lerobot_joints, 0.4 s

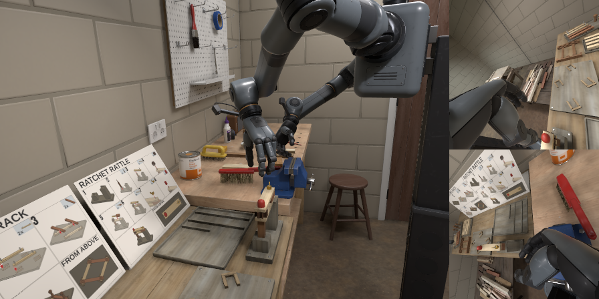R joints 36 54 -71 99 -73 39 -131, 365 31 210, -60 74 -29, 64 23 -73, 23, tips 17 27 123, 25 67 125, 6 67 124, -14 67 121. L joints 64 97 -93 136 89 -95 -162, 318 388 255, -1 0 -100, 83 -56 0, 60, tips 17 -8 124, 27 -85 125, 6 -85 124, -13 -40 67. Torso joints 917. Base. Camera -35 1103 538, 52 -81 -28, -85 -53 -5
{"right_j1.pos": 35.5, "right_j2.pos": 54.0, "right_j3.pos": -70.5, "right_j4.pos": 99.3, "right_j5.pos": -73.2, "right_j6.pos": 39.1, "right_j7.pos": -131.2, "right_grip.pos": 24, "right_thumb_x.pos": 17.1, "right_thumb_y.pos": 27.0, "right_thumb_z.pos": 123.4, "right_index_x.pos": 25.3, "right_index_y.pos": 66.8, "right_index_z.pos": 124.5, "right_middle_x.pos": 5.6, "right_middle_y.pos": 66.9, "right_middle_z.pos": 124.4, "right_ring_x.pos": -14.4, "right_ring_y.pos": 67.0, "right_ring_z.pos": 121.1, "left_j1.pos": 64.2, "left_j2.pos": 97.1, "left_j3.pos": -92.6, "left_j4.pos": 135.5, "left_j5.pos": 88.9, "left_j6.pos": -94.9, "left_j7.pos": -162.2, "left_grip.pos": 63, "left_thumb_x.pos": 16.7, "left_thumb_y.pos": -8.1, "left_thumb_z.pos": 123.7, "left_index_x.pos": 27.0, "left_index_y.pos": -85.1, "left_index_z.pos": 125.1, "left_middle_x.pos": 5.6, "left_middle_y.pos": -85.1, "left_middle_z.pos": 124.4, "left_ring_x.pos": -13.1, "left_ring_y.pos": -40.1, "left_ring_z.pos": 67.0, "t1.pos": 916.7, "forward.pos": 0.0, "left.pos": 0.0, "turn_left.pos": 0.0}

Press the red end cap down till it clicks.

{"done": true}
